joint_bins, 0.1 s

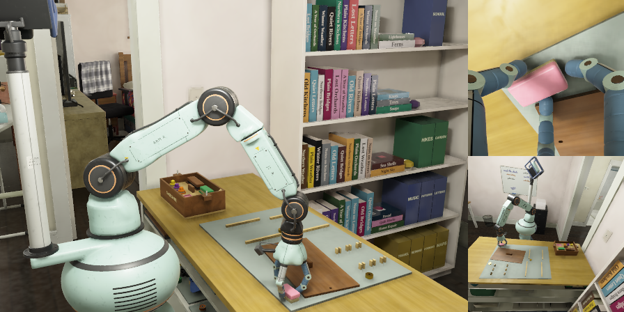R joints 123 55 97 3 36 -71, -316 -418 831, -1 8 -100, 57 -82 -7, 49, tips 0 -32 146, 28 16 147, -28 16 147. Torso joints 304. Base. Camera -1361 248 1586, 87 -41 -28, -43 -90 -1

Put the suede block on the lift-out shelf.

128 128 128 128 128 128 69 128 128 128 128 128 128 128 128 128 128 128 128 128
